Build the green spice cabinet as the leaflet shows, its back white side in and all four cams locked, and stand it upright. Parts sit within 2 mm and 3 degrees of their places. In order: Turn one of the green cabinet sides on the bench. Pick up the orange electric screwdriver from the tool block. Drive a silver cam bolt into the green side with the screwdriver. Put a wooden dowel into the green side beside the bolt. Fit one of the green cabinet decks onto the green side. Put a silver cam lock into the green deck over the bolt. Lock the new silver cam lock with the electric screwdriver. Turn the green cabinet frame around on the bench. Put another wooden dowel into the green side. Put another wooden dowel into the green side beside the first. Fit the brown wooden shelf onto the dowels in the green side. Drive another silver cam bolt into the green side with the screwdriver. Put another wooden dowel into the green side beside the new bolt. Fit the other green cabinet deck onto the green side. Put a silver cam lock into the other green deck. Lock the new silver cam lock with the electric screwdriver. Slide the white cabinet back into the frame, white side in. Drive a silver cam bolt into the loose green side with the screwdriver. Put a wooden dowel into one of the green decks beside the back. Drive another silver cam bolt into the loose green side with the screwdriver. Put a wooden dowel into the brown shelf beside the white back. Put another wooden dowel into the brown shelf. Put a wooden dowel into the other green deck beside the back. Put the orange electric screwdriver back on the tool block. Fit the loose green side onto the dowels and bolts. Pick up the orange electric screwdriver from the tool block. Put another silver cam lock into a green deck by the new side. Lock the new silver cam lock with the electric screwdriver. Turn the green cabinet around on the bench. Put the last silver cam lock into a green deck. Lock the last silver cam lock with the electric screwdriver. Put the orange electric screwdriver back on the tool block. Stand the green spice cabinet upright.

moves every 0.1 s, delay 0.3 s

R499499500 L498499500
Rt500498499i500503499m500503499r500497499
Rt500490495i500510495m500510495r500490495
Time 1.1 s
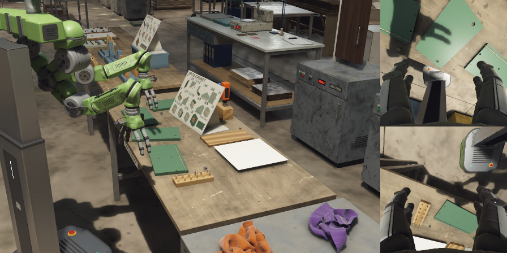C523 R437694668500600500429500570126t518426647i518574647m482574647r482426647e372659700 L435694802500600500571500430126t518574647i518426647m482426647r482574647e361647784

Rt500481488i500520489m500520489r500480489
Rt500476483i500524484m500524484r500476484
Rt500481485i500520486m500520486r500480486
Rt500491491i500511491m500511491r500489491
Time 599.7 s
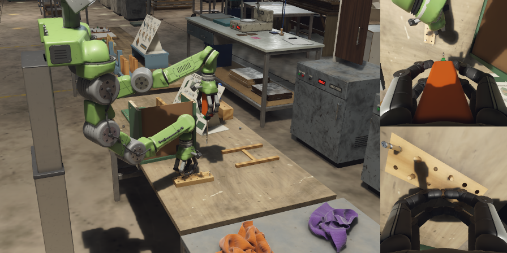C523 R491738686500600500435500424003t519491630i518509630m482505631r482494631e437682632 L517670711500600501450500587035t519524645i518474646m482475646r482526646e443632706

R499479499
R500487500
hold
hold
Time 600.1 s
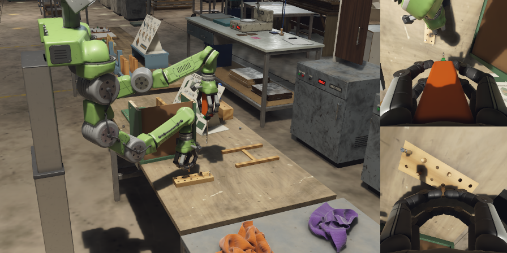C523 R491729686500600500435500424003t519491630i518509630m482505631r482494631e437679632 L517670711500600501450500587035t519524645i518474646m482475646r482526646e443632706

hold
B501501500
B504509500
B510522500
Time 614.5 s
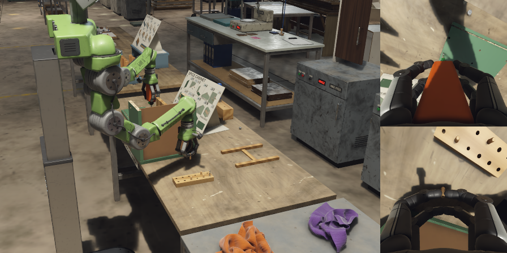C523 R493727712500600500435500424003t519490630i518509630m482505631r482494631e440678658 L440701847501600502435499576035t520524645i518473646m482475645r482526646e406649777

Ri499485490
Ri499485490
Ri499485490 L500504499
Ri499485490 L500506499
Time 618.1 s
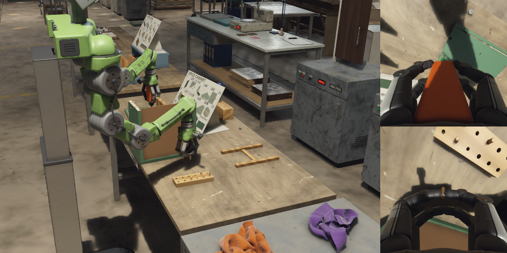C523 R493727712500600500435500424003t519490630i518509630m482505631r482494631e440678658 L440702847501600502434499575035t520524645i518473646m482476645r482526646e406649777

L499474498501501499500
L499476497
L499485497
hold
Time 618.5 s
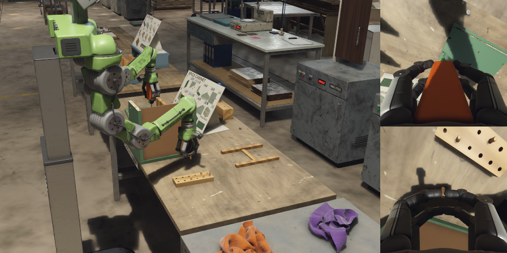C523 R493728713500600499435499424003t519490630i518509630m482505631r482494631e440679658 L440698848501600501436500576035t520524645i518473646m482475646r482526646e406648777

hold
hold
hold
hold
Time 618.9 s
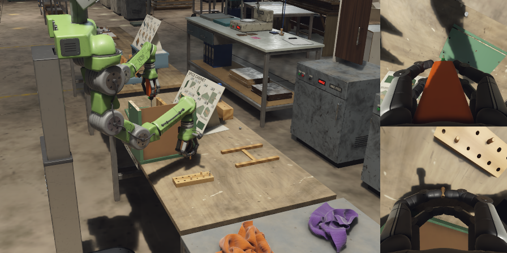C523 R493727712500600500435500424003t519490630i518509630m482505631r482494631e440679658 L440693847502600502436500577035t520524645i518473646m482475646r482526646e406645777

hold
hold
hold
hold
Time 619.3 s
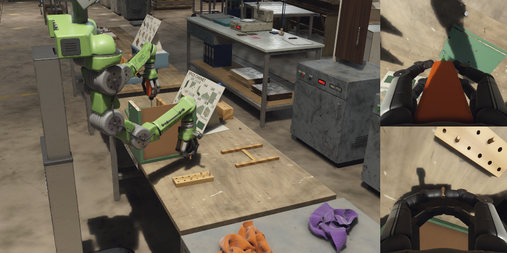C523 R493727712500600500435499424003t519490630i518509630m482505631r482494631e440679658 L440693847502600502436500577035t520524645i518473646m482475646r482526646e406645777

R501495502500501499500
R504489505500503498500
R507479511501506497500
R510471516501508496500
R512464520502510495500
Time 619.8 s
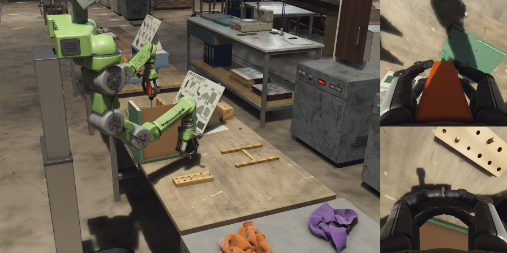C523 R493727713500600500435500424003t519490630i518509630m482505631r482494631e440678658 L440693847502600502436500577035t520524645i518473646m482475646r482526646e406645777

R513459522502511494500
R512457523502512494500
R510456522503512494500
R508455521504512494500
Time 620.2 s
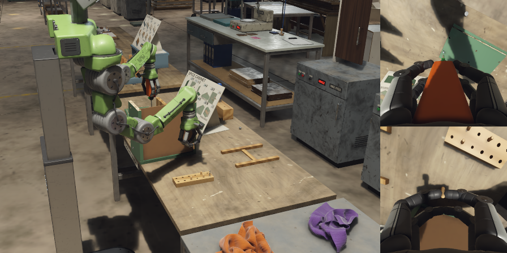C523 R498715720506600501426505433003t519490630i518509630m482505631r482494631e444673664 L440693847502600502436500577035t520524645i518473646m482475646r482526646e406645777

R507454520505512494500
R505453519505513495500
R503453519505513495500
R502453518506513495500
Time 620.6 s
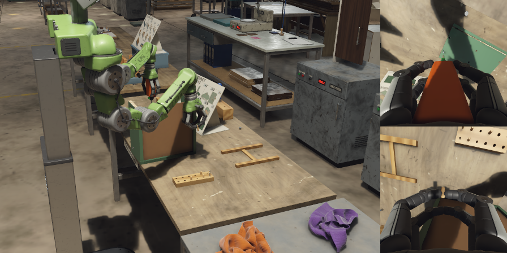C523 R503696730516599503416515447003t519490630i518509630m482505631r482494631e448664673 L440693847502600502436500577035t520524645i518473646m482475646r482526646e406645777

R500454518507512496500
R499459520505509498500
R497469524503506500500
R493486531499500505500
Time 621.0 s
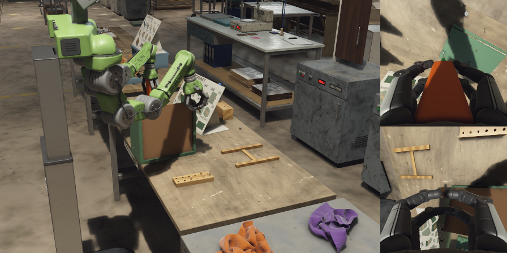C523 R506675740524597507409525467003t519490630i518509630m482505631r482494631e451653681 L440693847502600502436500577035t520524645i518473646m482475646r482526646e406645777

R489501536496493511500
R484504536495490513500
R481501531495491513500
R481498523496493511500
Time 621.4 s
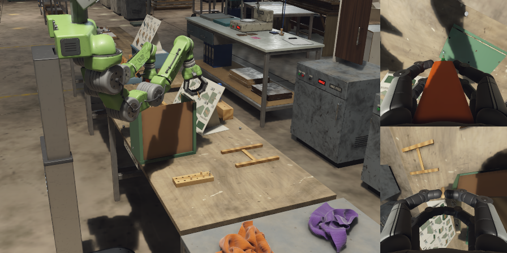C523 R505663751524597507406525475003t519490630i518509630m482505631r482494631e454641691 L440693847502600502436500577035t520524645i518473646m482475646r482526646e406645777

R484496514498494508500
R491497504499496505500
hold
R499499497501500500500
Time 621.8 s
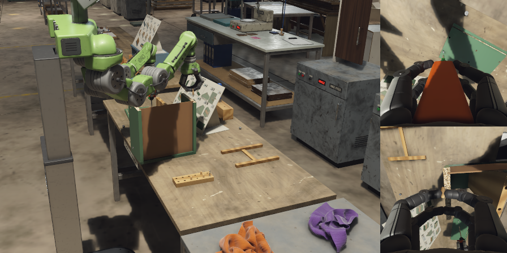C523 R497664766504600501407504463003t519490630i518509630m482505631r482494631e457627702 L440694847502600502436500577035t520524645i518473646m482475646r482526646e406645777

hold
hold
hold
hold
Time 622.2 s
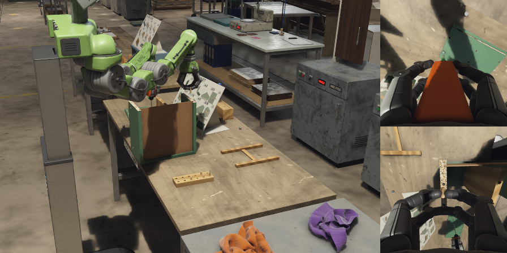C523 R495663768500600500408500460003t519490630i518509630m482505631r482494631e458624704 L440693847502600502436500577035t520524645i518473646m482475646r482526646e406645777

hold
hold
hold
hold
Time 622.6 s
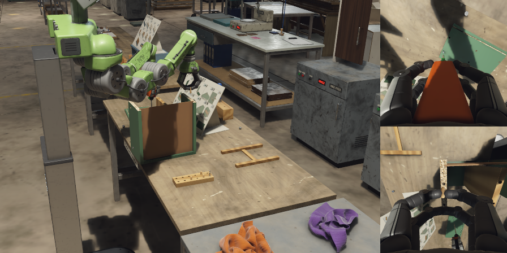C523 R495663768500600500408500460003t519490630i518509630m482505631r482494631e458625704 L440693847502600502436500577035t520524645i518473646m482475646r482526646e406645777

R498499496t499508496i501485489
hold
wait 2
R499502497502500501500
R498506496504500502500
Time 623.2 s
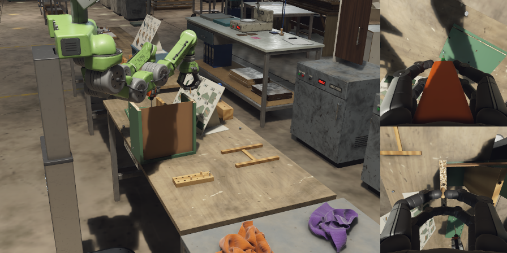C523 R495663768500600500408500460003t518490631i518509630m482505631r482494631e458625704 L440693847502600502436500577035t520524645i518473646m482475646r482526646e406645777

R499510495506500503500e502516492
R499511495507500503500e503518490
R498510496507500503500e502517491
R498507497505500502500e502514494 Le501499502
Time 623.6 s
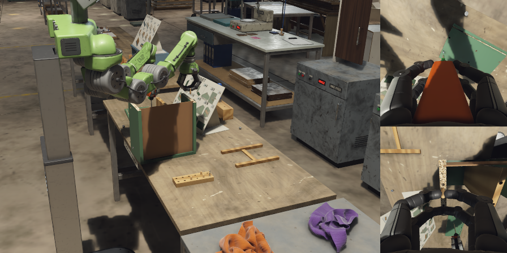C523 R495665767499600503408500460003t518490631i518509630m482505631r482494631e458628703 L440693847502600502436500577035t520524645i518473646m482475646r482526646e406645777

R499503498503500501500
hold
hold
hold
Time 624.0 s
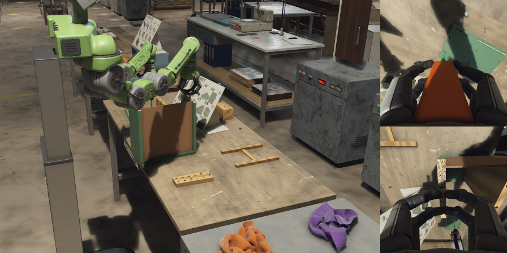C523 R494669767495599512408500460003t518490631i518509630m482505631r482494631e458635699 L440693847502600502436500577035t520524645i518473646m482475646r482526646e406645777

hold
hold
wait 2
R499500498
R499501498
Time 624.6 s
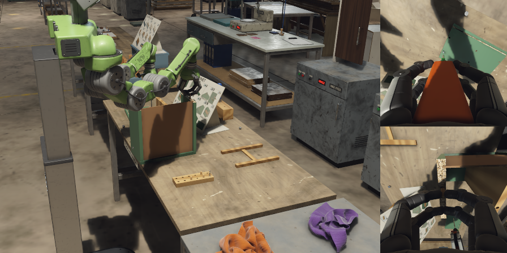C523 R494670767494599513409500460003t518490631i518509630m482505631r482494631e459636698 L440693847502600502436500577035t520524645i518473646m482475646r482526646e406645777

R499502498
R499503498
R499503498
hold
hold
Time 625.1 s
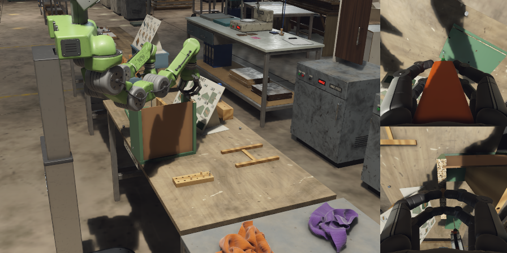C523 R495670767494599513409500460003t518490631i518509630m482505631r482494631e459636698 L440693847502600502436500577035t520524645i518473646m482475646r482526646e406645777

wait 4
R498503498t500513492i500480485m500479484r500521484
R498505498t500514491i500478483m500477482r500523482
R498507497t500515490i500477482m500476481
R498508498r500524481
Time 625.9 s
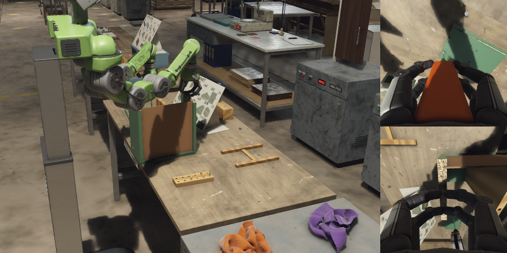C523 R495671767494599513409500460003t518490631i518509630m482505631r482494631e459637698 L440693847502600502436500577035t520524645i518473646m482475646r482526646e406645777

R498509498
R498511497
R498513498 Li499544477m499543477r499457477
R498513498
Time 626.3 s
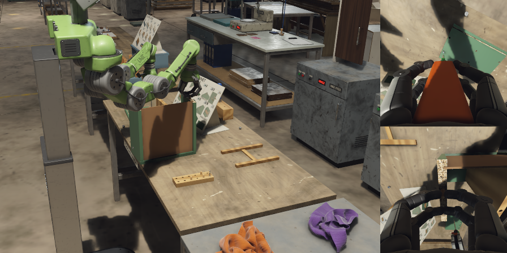C523 R495672767495599513409501460003t518490630i518509629m482505631r482494631e458638698 L440693847502600502436500577035t520524645i518473646m482475646r482526646e406645777

R498512497t501516490i500478486
hold
hold
hold
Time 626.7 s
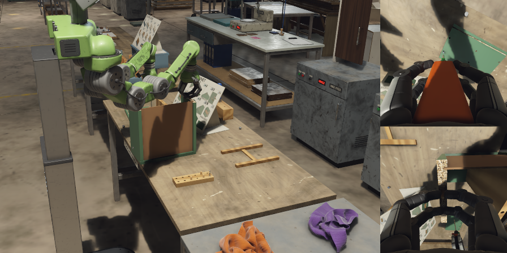C523 R495673767495599513409501460003t518490630i518509628m482505631r482494631e458638698 L440693847502600502436500577035t520524645i518473646m482475646r482526646e406645777

hold
R498507497
R499505497t499512493i500483491m500481487r500519487
R499504497t500504497i500493497m500493496r500507496
Rt500499500i500499500m500500501r500500501
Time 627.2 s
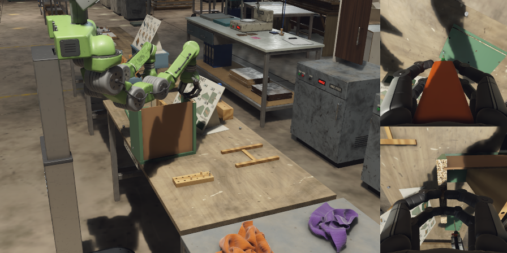C523 R494673767495599513409501459003t519490630i518509628m482505631r482494631e458639698 L440693847502600502436500577035t520524645i518473646m482475646r482526646e406645777

Ri500501500m500501500r500499500
Rt500498500i500502500m500502500r500498500
Rt500497500i500503500m500502499r500498499
Rt500493501i500507500m500507499r500493499
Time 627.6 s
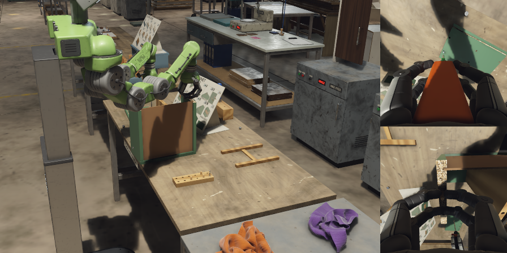C523 R495674767495599513409500460003t519489630i518508629m482506632r482493632e458639698 L440693847502600502436500577035t520524645i518473646m482475646r482526646e406645777

Rt500486502i500512501m500514499r500487499
Rt500481501i500515502m500517500r500484500
Rt499488500i500511501
Rt499498500i500506501r500493500
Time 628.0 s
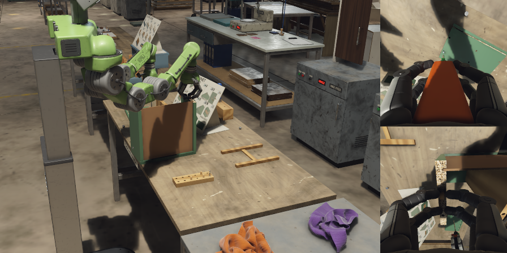C523 R494675767494599513409500460013t519485630i518513629m482510631r482489631e458639698 L440693847502600502436500577035t520524645i518473646m482475646r482526646e406645777

R499499498m500503500
Rt500504500
hold
hold
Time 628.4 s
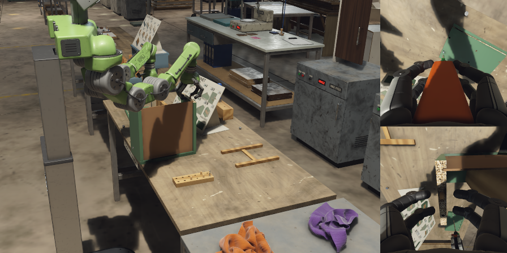C523 R494675767494599513409500460039t518471631i518525630m482525631r482475631e458639698 L440693847502600502436500577035t520524645i518473646m482475646r482526646e406645777

R500499495498500499500
R502500492494500498500
R502504489492500497500
R502508488491501497500
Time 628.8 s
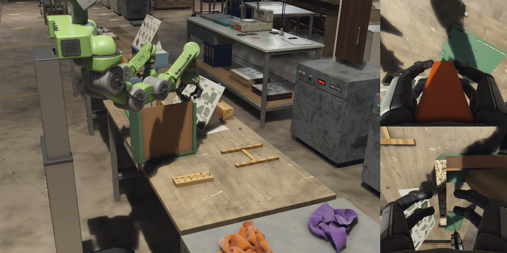C523 R494675767494599512409500460036t518474631i518526630m482526631r482474631e458639698 L440693847502600502436500577035t520524645i518473646m482475646r482526646e406645777

R502516492494500498500
R500523496498500499500
R499526497
R499525498
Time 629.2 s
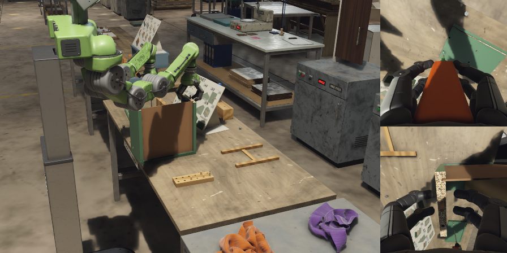C523 R496678763498600501408499460036t518474631i518526630m482526631r482474631e458637699 L440693847502600502436500577035t520524645i518473646m482475646r482526646e406645777

R499519498
R499512497
R499505497
hold
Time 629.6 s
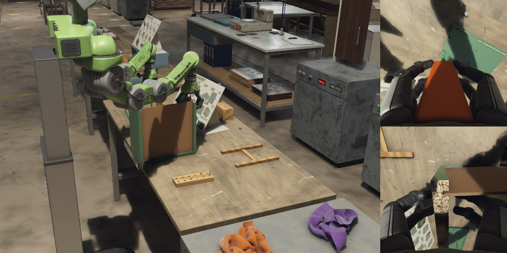C523 R496689763498600500408498460036t518474631i518526630m482526631r482474631e457643699 L440693847502600502436500577035t520524645i518473646m482475646r482526646e406645777

hold
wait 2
R499500498
R499503498
R499505498
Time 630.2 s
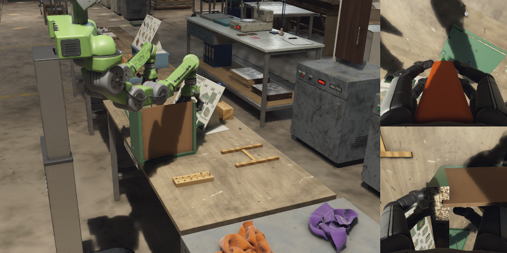C523 R496691763499600500408499460036t518474631i518526630m482526631r482474631e457645698 L440693847502600502436500577035t520524645i518473646m482475646r482526646e406645777

R499506498
R499509497
R498512497
R498514497
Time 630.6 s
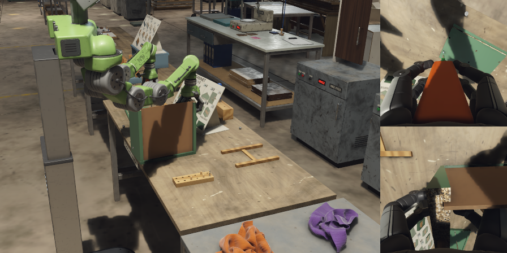C523 R496692763499600500408499460036t518474631i518526630m482526631r482474631e457645698 L440693847502600502436500577035t520524645i518473646m482475646r482526646e406645777

R499517497 Li499544477m499543476r499457477
R499519496 Li499544477m499543476r499457477
R498520496 Li499544477m499543477r499457477
R498521496 Li499544477m499543477r499457477
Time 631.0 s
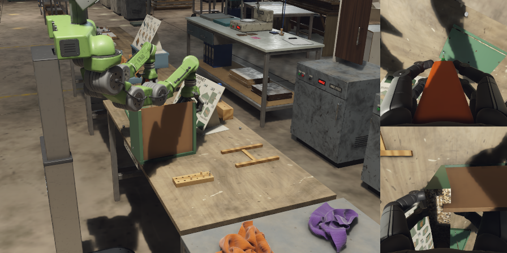C523 R496693763499600502408500460036t518474631i518526630m482526631r482474631e457646698 L439693847502600502436500577035t520524645i518473646m482475646r482526646e406645777

R498522496 Li499544477m499543477r499457477
R498523495 Li499544477m499543476r499457477
R497523495 Li499544477m499543476r499457477
R498524495 Li499544477m499543476r499457477
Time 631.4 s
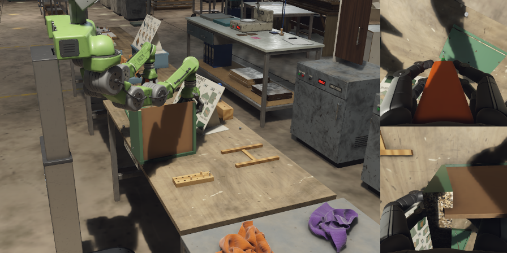C523 R496694764500600502408501460036t518474631i518526630m482526631r482474631e457646698 L439693847502600502436500577035t520524645i518473646m482475646r482526646e406645777

Li499544477m499543477r499457477
R497524494 Li499544477m499543477r499457477
Li499544477m499543476r499457477
Li499544477m499543476r499457477
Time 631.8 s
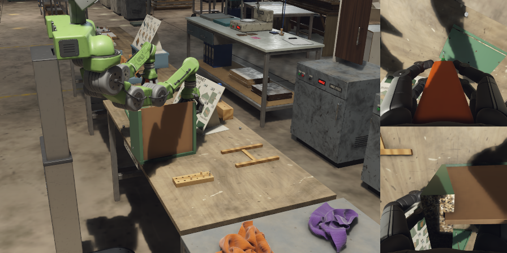C523 R496695764500600503408501460036t518474631i518526630m482526631r482474631e457647698 L439693847502600502436500577035t520524645i518473646m482475646r482526646e406645777

Li499544477m499543476r499457477
L501499500i499544477m499543476r499457477
R498524494 Li499544477m499543476r499457477
R498525494 Li499544477m499543476r499457477
Li499544477m499543476r499457477
R498526494 Li499544477m499543476r499457477
Li499544477m499543476r499457477
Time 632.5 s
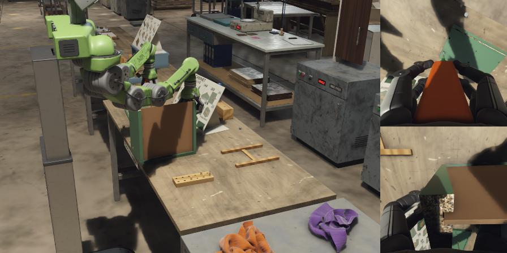C523 R496695764500600503408501460036t518474631i518526630m482526631r482474631e457647698 L439693847502600502436500577035t520524645i518473646m482475646r482526646e406645777

R497526494 Li499544477m499543476r499457477
Li499544477m499543476r499457477
Li499544477m499543476r499457477
Li499544477m499543476r499457477
Li499544477m499543476r499457477
R498526494 Li499544477m499543476r499457477
Li499544477m499543476r499457477
Li499544477m499543476r499457477
R498523494 Li499544477m499543476r498457477
R498518494 Li499544477m499543476r498457477
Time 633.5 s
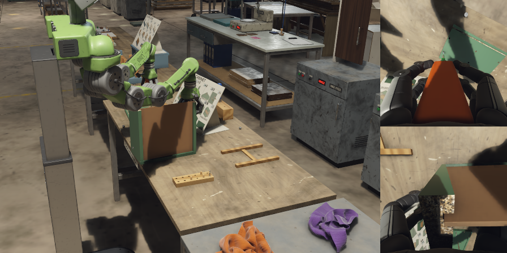C523 R496695764500600503408501460036t518474631i518526630m482526631r482474631e457647698 L439693847502600502436500577035t520524645i518473646m482475646r482526646e406645777

R498506494 Li498544477m499543476r498457477
R498490495497500501500 Li498544477m499543476r498457477
R498472496 Li498544477m498543476r498457477
R498455497499499500500 Li498544477m498543476r498457477
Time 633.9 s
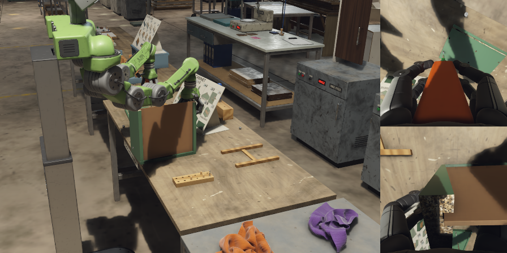C523 R496695764500600502408500460036t518474631i518526630m482526631r482474631e457647698 L439693847502600502436500577035t520524645i518473646m482475646r482526646e406645777

R497452496 Li498544477m498543476r498457477
R497455497499500500500 Li498544477m498543476r498457477
R498465498 Li498544477m498543476r498457477
R499478498499500500500e501474503 Li498544477m498543476r498457477e501501502
